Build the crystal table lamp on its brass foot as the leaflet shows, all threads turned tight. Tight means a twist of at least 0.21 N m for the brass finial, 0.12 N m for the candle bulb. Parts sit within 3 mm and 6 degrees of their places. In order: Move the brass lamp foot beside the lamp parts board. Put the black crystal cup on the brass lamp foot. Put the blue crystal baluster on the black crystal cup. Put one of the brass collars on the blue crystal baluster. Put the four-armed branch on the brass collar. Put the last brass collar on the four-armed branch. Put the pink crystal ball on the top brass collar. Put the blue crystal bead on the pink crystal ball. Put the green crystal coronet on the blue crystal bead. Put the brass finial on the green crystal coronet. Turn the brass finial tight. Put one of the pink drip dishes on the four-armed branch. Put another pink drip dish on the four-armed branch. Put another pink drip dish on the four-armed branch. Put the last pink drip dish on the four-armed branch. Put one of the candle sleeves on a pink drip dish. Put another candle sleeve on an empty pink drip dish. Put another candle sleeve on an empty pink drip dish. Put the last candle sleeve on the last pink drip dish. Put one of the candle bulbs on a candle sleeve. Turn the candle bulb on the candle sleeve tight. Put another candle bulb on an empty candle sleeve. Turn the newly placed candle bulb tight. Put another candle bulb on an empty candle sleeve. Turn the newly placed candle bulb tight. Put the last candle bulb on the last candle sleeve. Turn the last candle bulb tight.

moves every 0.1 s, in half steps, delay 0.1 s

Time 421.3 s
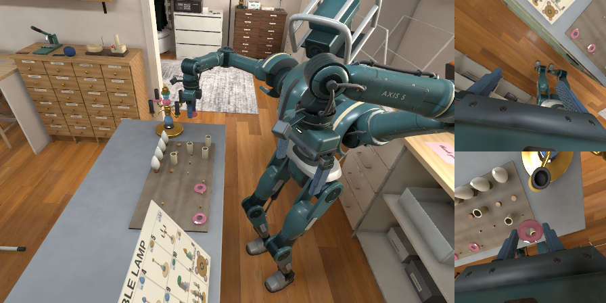C538 R467648512500600499510501599049e507603575 L542593352499600500460499592110e617551353

R476458600502468499500
R474460600501468502500
R471462597501470502500
R472466591500472500500
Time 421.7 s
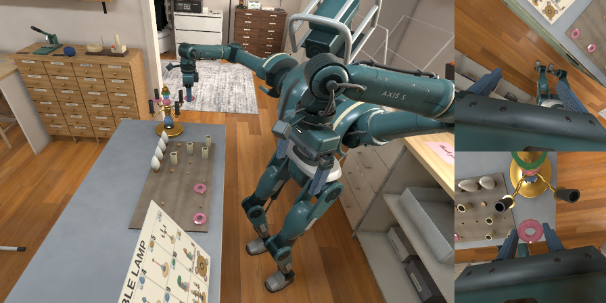C538 R462640533500600500487500599049e516601582 L542593352499600500460499592110e617551353

R473474577500476500500
R477482560501480502500
R485490541503486500500
R490496526500492500500
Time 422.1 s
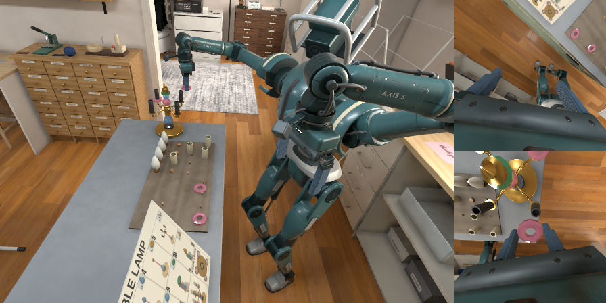C538 R457635547500600500473500596049e519600583 L542593352499600500460499592110e617551353

R496500511500496500500
hold
hold
hold
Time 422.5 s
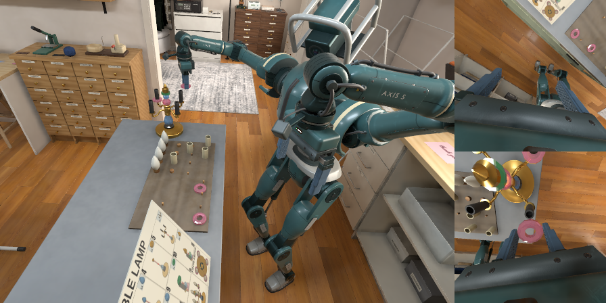C538 R456635548500600500471500596049e520600583 L542593352499600500460499592110e617551353

hold
R492502499
R482506497
R472512495
R468516496
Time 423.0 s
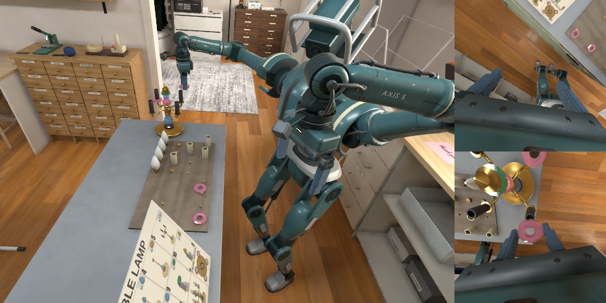C538 R453637547500600500471500596049e517601582 L542593352499600500460499592110e617551353

R475518498
R489518499
R497516500
R500514500
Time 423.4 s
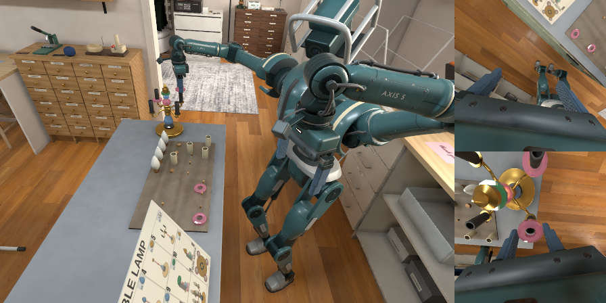C538 R450640547500600500471500596049e515602581 L542593352499600500460499592110e617551353

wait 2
R500500500
hold
R500502500
R500508500
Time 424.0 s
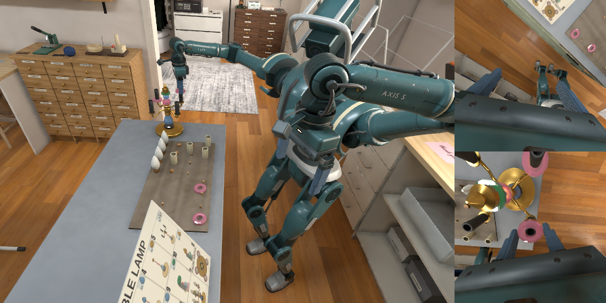C538 R450642547500600500471500596049e515602581 L542593352499600500460499592110e617551353

R500518500
R500536500
R500550500
R500548500
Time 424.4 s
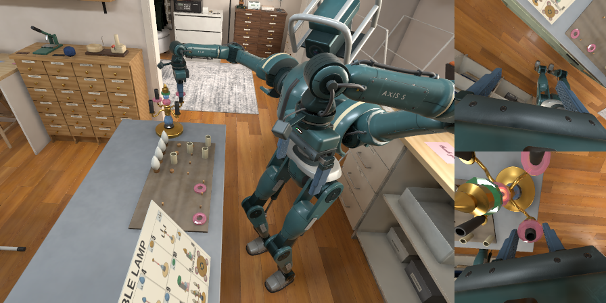C538 R450649547500600500471500596049e516602581 L542593352499600500460499592110e617551353

R500538500
R499526498
R499520498
hold
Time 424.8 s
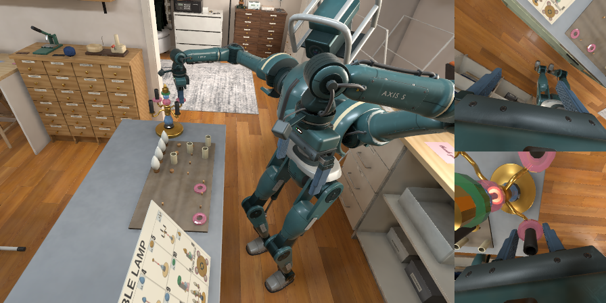C538 R450655547500600500471500596049e516603581 L542593352499600500460499592110e617551353

hold
hold
R500502500500500500510
hold
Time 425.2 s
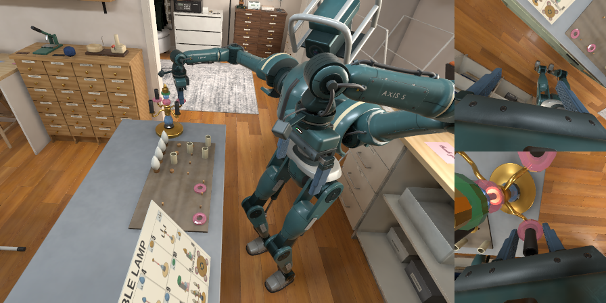C538 R450655547500600500471500596053e516603581 L542593352499600500460499592110e617551353

hold
R500500500
R500494500
R500488500
R500474500
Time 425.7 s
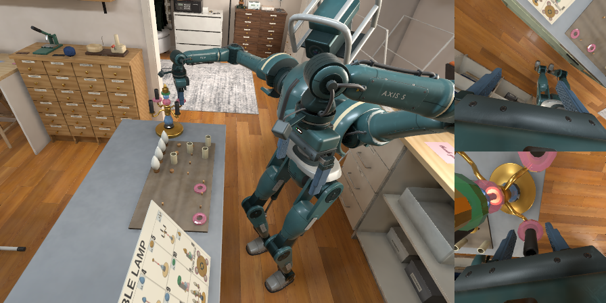C538 R450655547500600500471500596059e516603581 L542593352499600500460499592110e617551353

R500456500
R502436499
R502418496
R512428477500508500500
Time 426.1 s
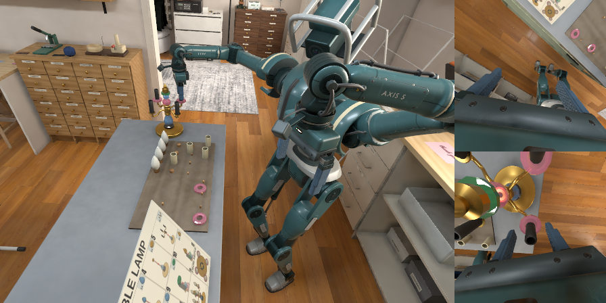C538 R450644547500600500471500596059e515602581 L542593352499600500460499592110e617551353

R531462446500520500500
R544498422500528500500e493496495
R548518411500530500500e489498493
R546530408499530498500e483502488
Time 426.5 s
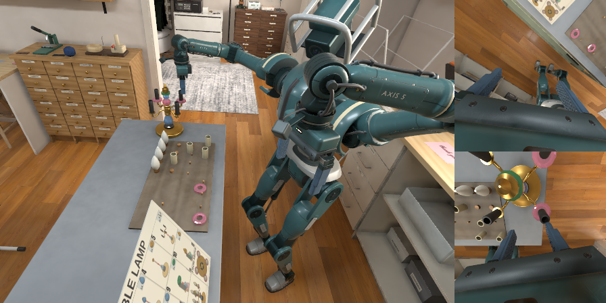C538 R456638535499600500486500599059e513601580 L542593352499600500460500592110e617551353

R544536406499532498500e472506482
R543538405499532498500
R539536406500530500500
R537538404500532500503
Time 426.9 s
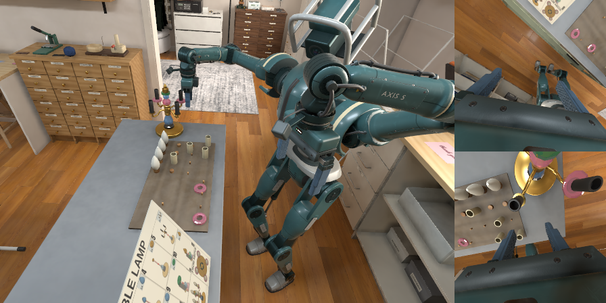C538 R466645515500600500508500600059e507603574 L542593352499600500460499592110e616551353

R535538404499532498500
R533538402499532498500
R530538405500530500500
R528538402500532500500e451520432
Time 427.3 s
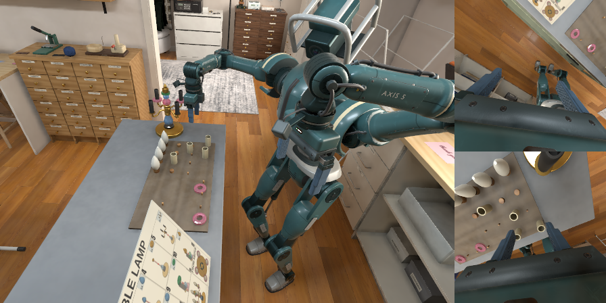C538 R473653495500600500530500595062e497608563 L542593352499600500460500592110e617551353

R525538401500532500500e453518425
R522536401498532501500e457518416
R521538400498530501500
R519538401499530498500
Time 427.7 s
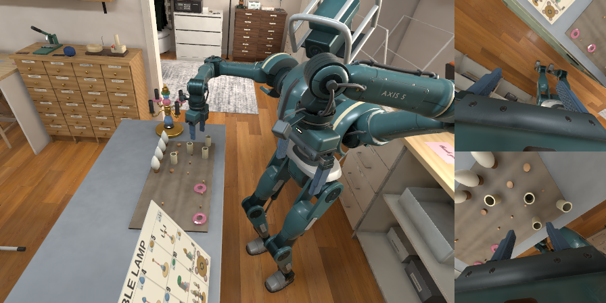C538 R478661474500600500551500586062e487612545 L542593352499600500460500592110e616552353

R516538401499530498500
R514540400500532500500
R512538399498532501500
R509536401498530501500
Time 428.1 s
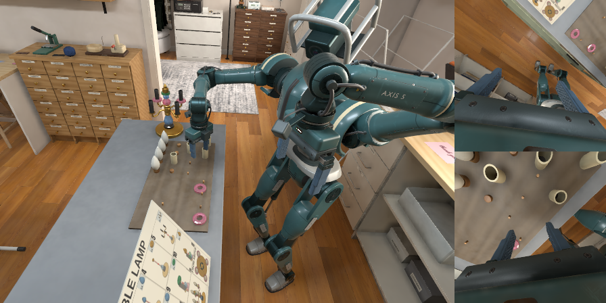C538 R481669453500600501569499572062e483618525 L542593352499600500460500592110e616552353

R507536406498528501500
R505532418500524500500
R503528432500520500500
R502520452498514501500
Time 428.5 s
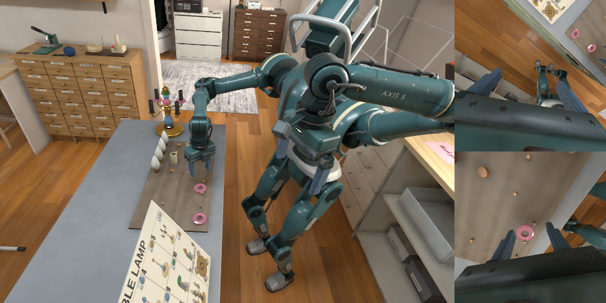C538 R483677434500600501582499557062e484622507 L542593352499600500460500592110e616552353

R500512469498508501500
R499506483498504501500
hold
hold
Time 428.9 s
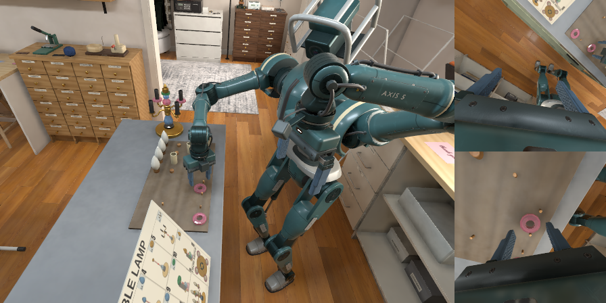C538 R483679428500600500585500553062e485623503 L542593352499600500460500592110e616552353

hold
R500506500
R500512500
R500524500
R500534500
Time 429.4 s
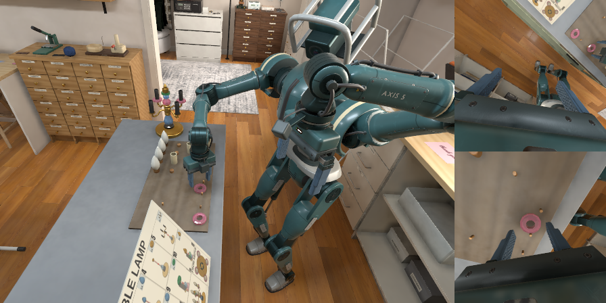C538 R483681428500600500585500553062e486624503 L542593352499600500460499592110e616552353

R500536500
R500530500
R500522500
R500516500
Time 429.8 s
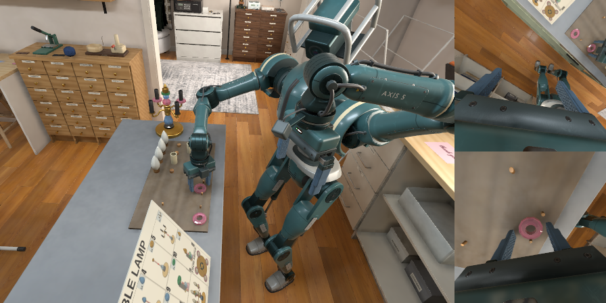C538 R483688428500600500585500553062e487627503 L542593352499600500460499592110e616552353

R500508500
hold
hold
R500500500499502498460
R500500500499502498460
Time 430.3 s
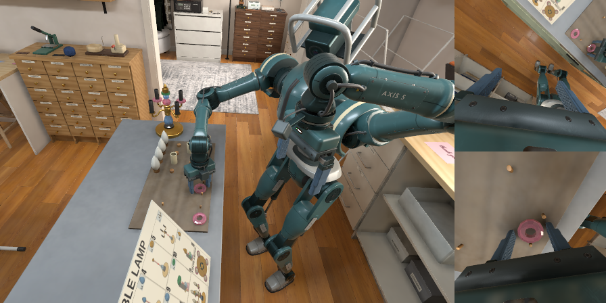C538 R483689428500600500585500553062e487628503 L542593352499600500460499592110e617552353

R500500500500500500460
R500498500500500500460
R500498500500500500490
R500500500500500500490
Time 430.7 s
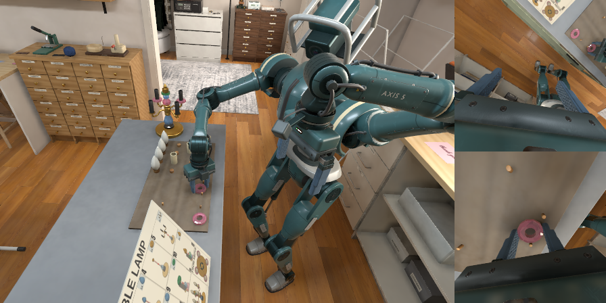C538 R483689428500600500585500552048e487628503 L542593352499600500460499592110e616552353

R500500500500500500490
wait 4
R500492500
R500482500
R498462501
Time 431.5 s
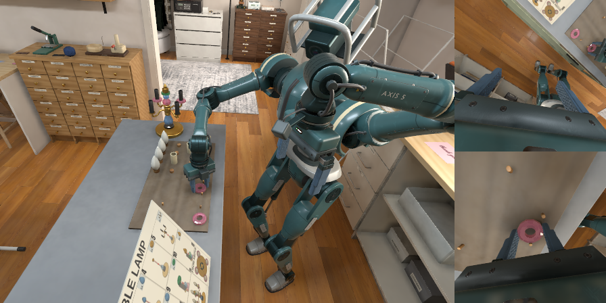C538 R483688428500600500585500552048e487627503 L542593352499600500460499592110e616552353

R498448504500498500500
R488436517502494499500
R478432533500488500500
R465442558500478500500
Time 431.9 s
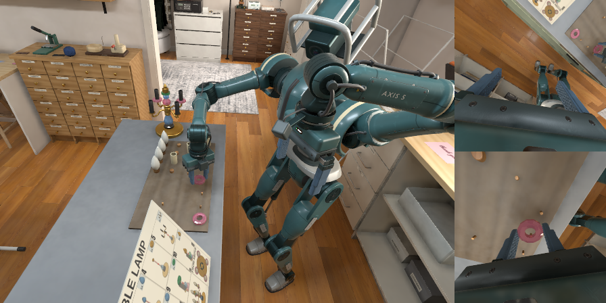C538 R481675431500600500583500556048e484621507 L542593352499600500460499592110e616552353

R455454574500468500500
R448460582502464499500
R448460582503464500500
R447460583501464502500
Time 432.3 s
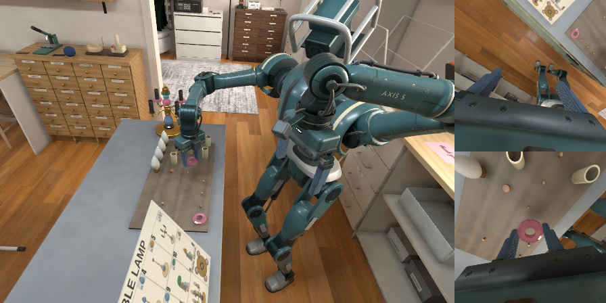C538 R471666448500600500567500574048e482615522 L542593352499600500460499592110e617552353

R445460584500464500500
R445460584500464500500
R445460584500464500500
R447462586500464500500
